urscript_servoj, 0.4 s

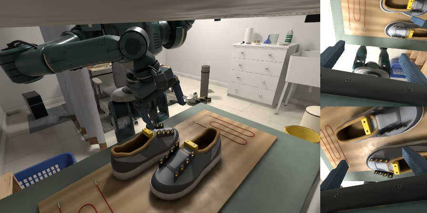R joints 79 44 -76 101 -89 80 -127, 483 -127 218, 7 32 -94, 6 -95 -32, 110. L joints 134 25 -102 89 -50 98 -117, 408 84 462, 0 0 -100, 0 -100 0, 110. Torso joints 491. Base. Camera 832 -354 447, -77 46 -45, 53 85 -6
servoj([1.3863, 0.7643, -1.3336, 1.7626, -1.5594, 1.3881, -2.2224]) # right
rq_move(0) # right
servoj([2.3416, 0.4296, -1.7816, 1.5588, -0.8796, 1.7125, -2.0368]) # left
rq_move(0) # left
set_torso([0.491])
set_base([0.000, 0.000, 0.0000])

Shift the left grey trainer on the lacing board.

servoj([1.6030, 0.5929, -1.5651, 1.7098, -1.6080, 1.3685, -2.1210]) # right
servoj([2.3426, 0.4292, -1.7808, 1.5552, -0.8781, 1.7151, -2.0381]) # left
set_torso([0.490])
